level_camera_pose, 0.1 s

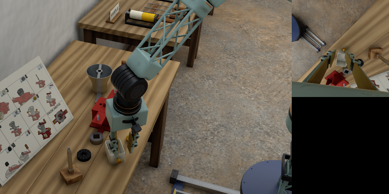R -22 986 965, -4 98 17, -94 2 -34, 43. Camera 1078, 4 61 79, 100 -6 0
R494746491496598517406502466043

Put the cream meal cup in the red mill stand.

R492748487494599516406500467043
